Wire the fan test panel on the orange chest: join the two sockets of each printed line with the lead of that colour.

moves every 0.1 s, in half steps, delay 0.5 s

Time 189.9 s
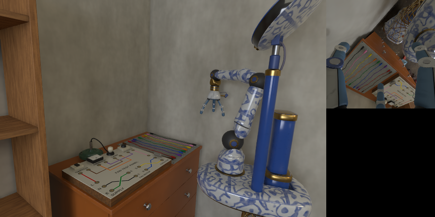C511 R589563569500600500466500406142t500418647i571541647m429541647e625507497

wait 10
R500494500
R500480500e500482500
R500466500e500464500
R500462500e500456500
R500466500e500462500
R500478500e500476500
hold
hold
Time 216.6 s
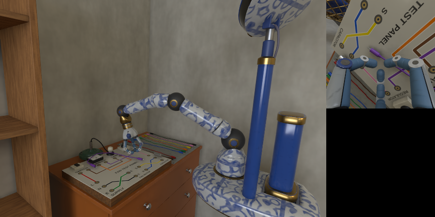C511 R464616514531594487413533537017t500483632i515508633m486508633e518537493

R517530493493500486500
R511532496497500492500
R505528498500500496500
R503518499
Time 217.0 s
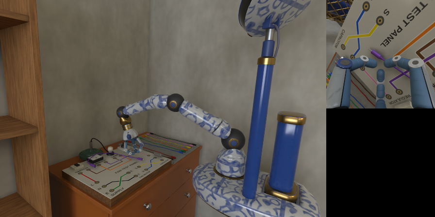C511 R466617513535592485415538537017t500483632i515508633m486508633e518538494

R500512500
Rt500504501i496498500m504498500
Rt500504501
Ri496498500
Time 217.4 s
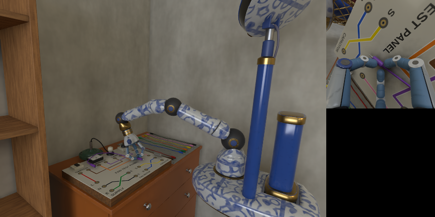C511 R469624511543588481419547536017t500483632i515508633m486508633e515544495

Ri496498500m504498500
Ri498499500m499500500
Rt500501501i500501500
Rt500501500i497499498m503498498
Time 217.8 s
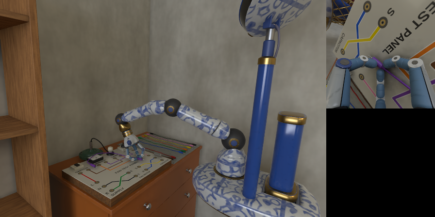C511 R469625511543588481419547536014t500483632i513507632m487507632e514545495

Rt500502499i495497496m506497497
hold
Ri494498497m506497497
Rt500503500i493498496m506497496
Rt500503501i493497496m506497496
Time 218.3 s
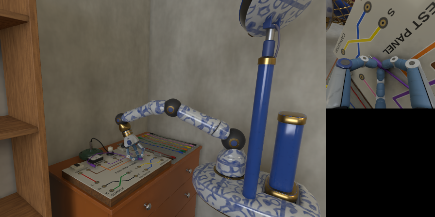C511 R470624511543588481419547536012t500483632i510506633m488507633e514545495

hold
R502494501
R500468500499500502500
R503436495502500510500t500501500i494498495m506498496
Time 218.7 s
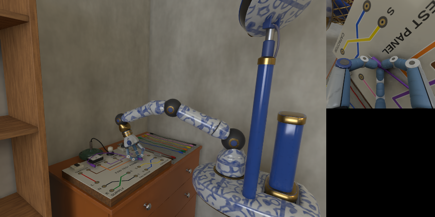C511 R469625511543588481419547536010t500484630i510504632m489505632e514545495

R506410487505502518500t500503499i493498495m507498496
R509396480505502527500
R509392477507502532500
R509390476507502532500i492497496m508498496
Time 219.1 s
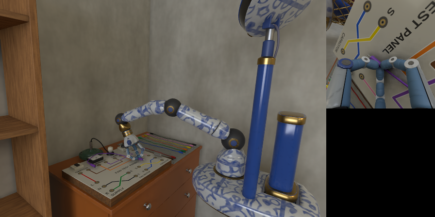C511 R469624511543588481419547536006t500487630i508503632m490504631e515545495

R509390476506502534500m508498496
R511390477506502534500
R511390477508502535500t500501501i492498495m508498495
R509390476508502535500i491498495
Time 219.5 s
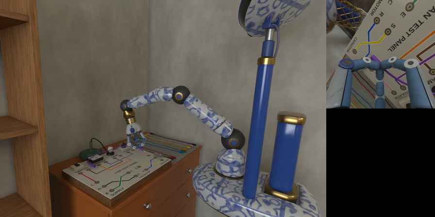C511 R470604508528595484413532538004t500489629i508503631m491503631e524527491

R509392476506500534500
R503394475506500534500t500501500m509498495
R491400472506502534500i491497494
R471414468506502534500t500502500
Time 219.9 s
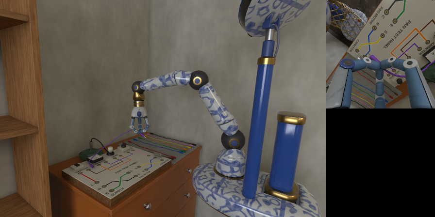C511 R472580503502599490409506540003t500490629i508502632m491502632e544508484

R447432466507502532500m509497494
R430452465506502529500
R422472468503502526500i490497494m510497494
R419484470503500521500
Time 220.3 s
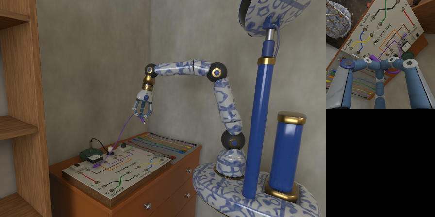C511 R472556497475597495411479541002t500490630i508502633m491502633e563498479

R417488469504500520500
R417490469503500521500t500502499
R418490472503502521500
R435480478504502520500
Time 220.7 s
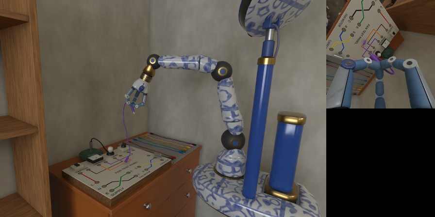C511 R459542490454589500419458541002t500491630i508502633m491502633e568497476

R461462488504500515500
R497446501502500510500
R531436515
R553434523500500500500
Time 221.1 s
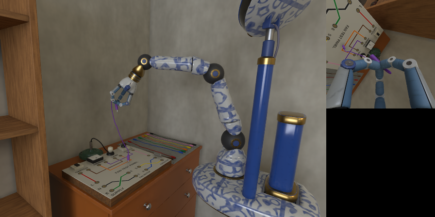C511 R441539484441581503426445540002t500491630i508502633m491502633e559499475

R567440527501500494500
R577456534501500485500
R589476540501500474500
R597488544501502465500
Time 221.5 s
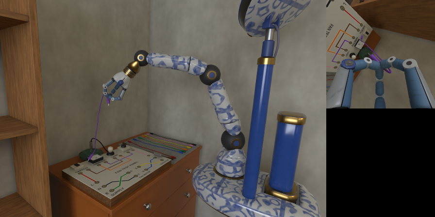C511 R435530482434575505432438539002t500491630i508502633m491502633e555501474

R599492543500502462500
R599496543502502463500
R599500543501502465500
R596512541500502471500
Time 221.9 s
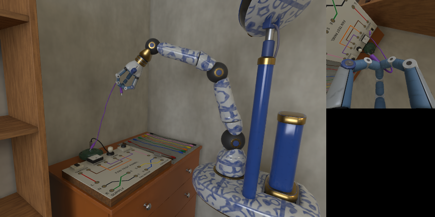C511 R451518488440580505427443539002t500491630i508502633m491502633e563498475

R587530537501500480500
R578546532501500489500
R566558529
R536568522504504500500
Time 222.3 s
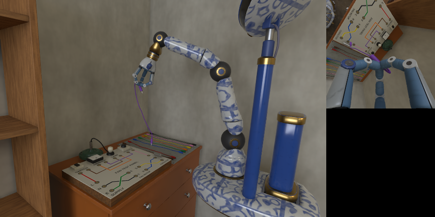C511 R474517497462592506416462539002t500491630i508502633m491502633e567497477

R490578511507508503500
R453586502510510507500
R431584496512512508500
R425580491513514510500
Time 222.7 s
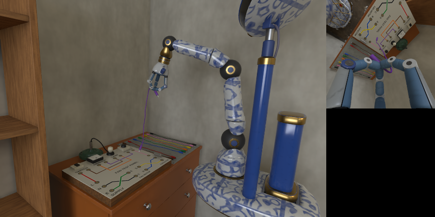C511 R492525505472596506413472540002t500491630i508502633m491502633e578495476

R421578485512512512500
R418572481511512514500
R415572477511512514500
R415570475513512515500
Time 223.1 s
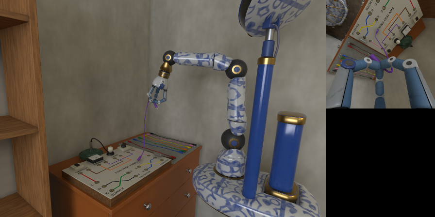C511 R488543508469594513416467543002t500491630i508502633m491502633e585494474

R415570475513512515500e426520487
R416568476510512516500
R415568475510512516500
R414570477512512517500
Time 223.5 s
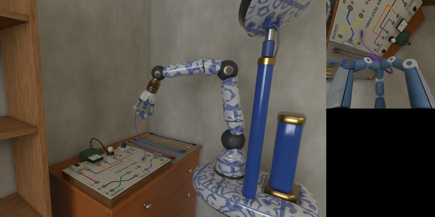C511 R471559505464590525424456548002t500491630i508502633m491502633e574495475

R414572477512510517500
R420572482510510516500
R429576491508508515500
R442580501507506512500
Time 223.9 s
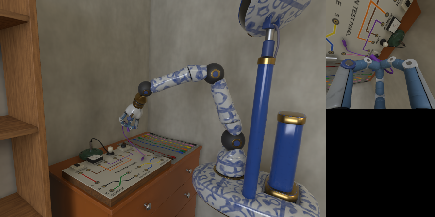C511 R452574500458583536433445550001t500491630i508502633m491502633e558500473

R456582512506506512500
R467574518505504509500
R479558517504502506500
R487536509
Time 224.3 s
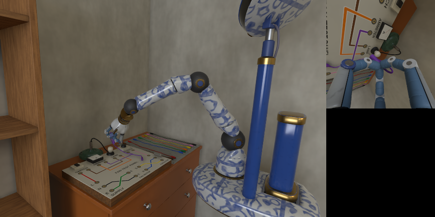C511 R434590497453576546444435551001t500491630i508502633m491502633e540510466

R494514504
hold
hold
hold
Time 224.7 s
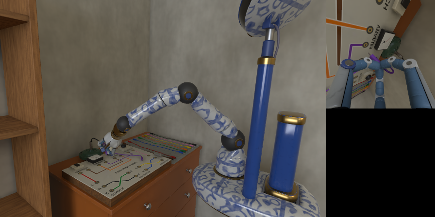C511 R425607500451571551450429550001t500491630i508502633m491502633e527522461

R499506502502500501500
R499514502
R497518501
R499518502
R500514504499500502500
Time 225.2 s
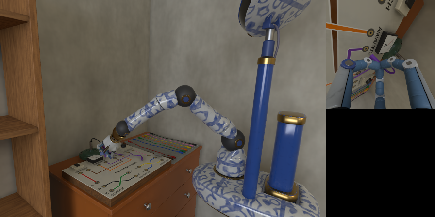C511 R424610501450570551451429550001t500491630i508502633m491502633e525525459

R499508506
R500506504
R501506503
R500506500
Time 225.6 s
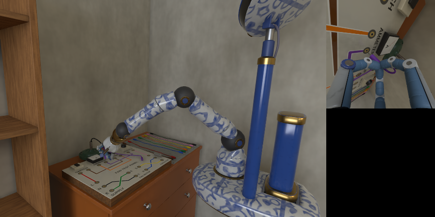C511 R424613501450569552451428549001t500491630i508502633m491502633e524527458

hold
hold
hold
R504504495502500496500t500503499i488496492m511496492
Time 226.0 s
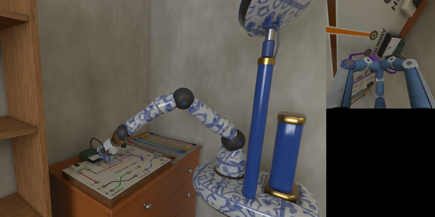C511 R423615502449569551452428550001t500491630i508502634m491502633e523528458

R506506492504500495500t500506497i485493488m515494489
R505512494i484493487m516493488
R504520497t500506496
R500522500
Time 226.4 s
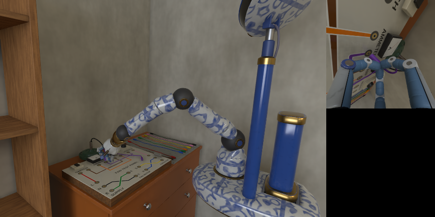C511 R423615502449569551452428550001t500491630i508502634m491502633e523528458

R500524500
R500522500
hold
hold
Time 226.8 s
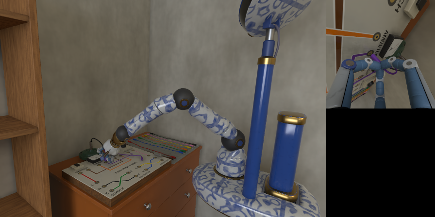C511 R424616501450569553450428548001t500492630i508503634m491503633e523528456

R501506503
R501498503t500502498i489494491m511495491
R503494499t500495501i499500496m502501496
R507488494t500491503i506505499m495505499
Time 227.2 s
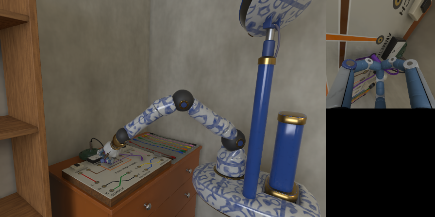C511 R424618500450569553451427548001t500493630i508504633m491503634e522530455

R516472485i507506500m493506500
R525460481496500498500i506505501
R533448487487502494500m497502501
R540438499479504488500
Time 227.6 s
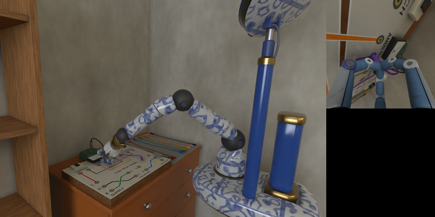C511 R425618500450569553450428548001t500492630i508503633m491503634e522529456

R542438513472502484500
R541446522467502485500
R535460523466506484500
R534474523464508483500
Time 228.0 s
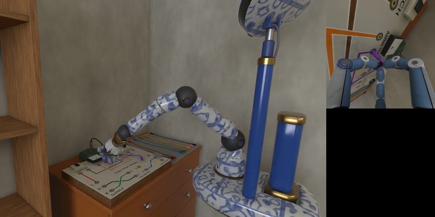C511 R428613498451570552450428549016t500484633i514508632m486508633e526524455

R530488521466510484500
R530502521467512486500
R530510521467514485500
R530512521467514485500
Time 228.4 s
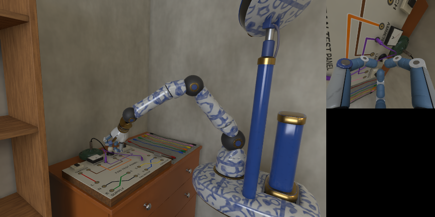C511 R437601499459583538445444562018t500483633i515509632m485508633e535513470

R528512520467514485500
R528510520468514483500
R528512520469514481500
R528512520469516481500
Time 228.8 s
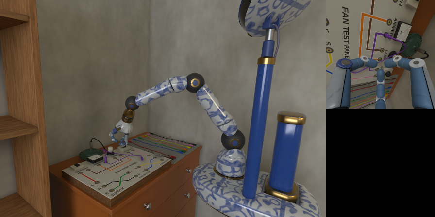C511 R445598503470594518445468577018t500483633i515509632m485508633e539511482

R530512521472516480500
R532514522473514478500
R534520523473514478500
R539528525473514478500
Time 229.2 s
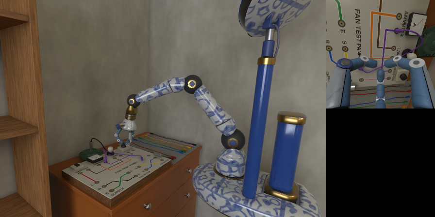C511 R451601507483598498452494588018t500483633i515509632m485508633e537514491

R548540529476512480500
R552548531478510481500
R543542525483506485500
R529528518491504491500
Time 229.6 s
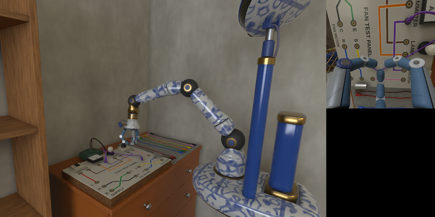C511 R458603510496597477464520591018t500483633i515509632m485508633e534520500

R514514507495502496500
hold
R500500500
hold
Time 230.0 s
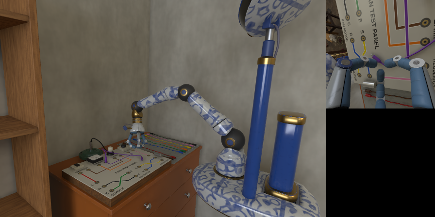C511 R469611516508591459477542588018t500483633i515509632m485508633e533527509

R501500498
R503512488
R504526478
R506536474502502501500
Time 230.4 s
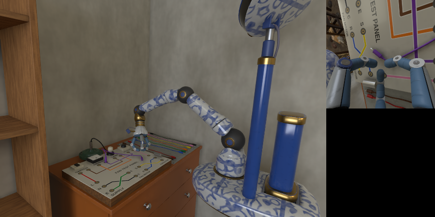C511 R473615518511588454480547586018t500483633i515509632m485508633e533530513

R506538478
R505532489
R501524498
R499512502
Rt500504501i496498501m505498500
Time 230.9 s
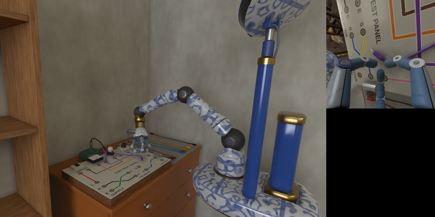C511 R473618516511588454480547586018t500483633i515509632m485508633e533529512

R500510500
Ri496498500m505498500
Ri495497500m501500500
Ri499500499
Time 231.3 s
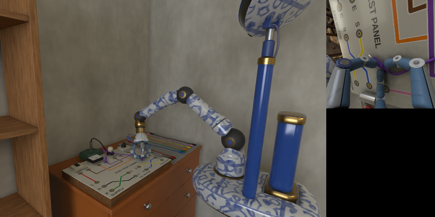C511 R474625513510589455481546586018t500483632i515508632m485508633e532530512

Rt500503501
Ri500500499
hold
Rt500501502
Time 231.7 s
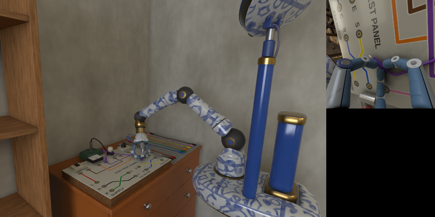C511 R474625513510589455481546586012t500485631i512507633m489507633e532530512

Rt500500501i497498498m503498498
Rt500502499i495497496m505497496
Ri495497497
Rm505497497
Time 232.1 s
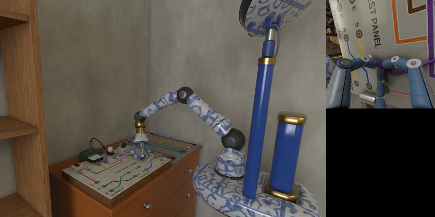C511 R474625513510589454481547586012t500484631i512507633m489507633e532530512

R502508501500500500500i494498497m506497497
Rt500502501i494498496m506497496
hold
R500508500t500502501i494498496m505498496
hold
R500506500
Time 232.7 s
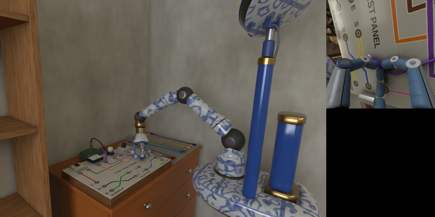C511 R474625513510589455481546586009t500486629i510505632m490505632e532530512

R499488502
R498464504504498502500
R490444513513496506500t500501501i494497496m506498496
R477436525523494509500
R467438533530494512500t500502500m507498496
